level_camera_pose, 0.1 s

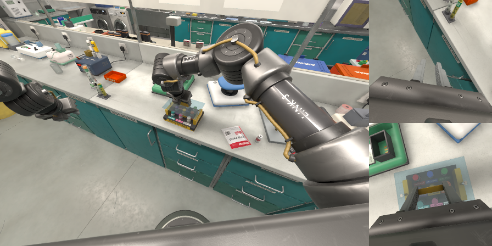R -3 457 546, 22 86 46, 90 0 -44, 59. L -494 402 404, -26 80 54, 90 0 43, 26. Base. Camera 578, 0 76 65, 100 0 0
R499614386522586546590500456059 L376601351474580554590500543026 B500500500

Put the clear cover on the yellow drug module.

R499616386522586546590500456050
